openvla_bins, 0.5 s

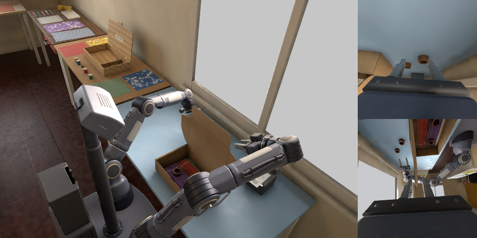R 244 100 1011, -49 2 87, -81 35 -47, 26. L 119 68 1519, 38 92 10, 79 -37 49, 62. Base. Camera 1070, 3 -78 -63

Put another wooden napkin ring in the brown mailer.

126 117 137 128 128 128 61 161 146 124 123 125 122 145 128 128 128
